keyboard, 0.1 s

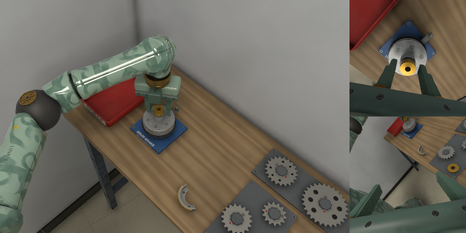R 100 592 55, -35 62 71, 93 29 21, 110. L -23 749 556, 1 100 -1, 99 -1 -17, 43. Camera 1673, 2 82 58, 100 -3 0

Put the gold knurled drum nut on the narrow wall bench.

L> e12
